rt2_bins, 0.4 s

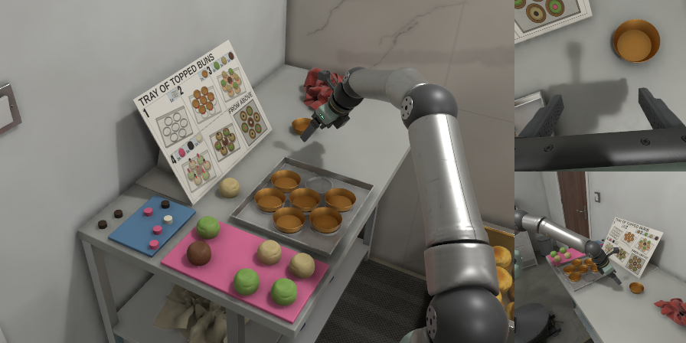R 631 -501 76, 52 -6 -85, -12 -99 0, 94. Base. Camera -30 603 863, 50 -63 -59, -78 -62 0

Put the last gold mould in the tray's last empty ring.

0 167 95 127 124 98 82 37 128 128 128
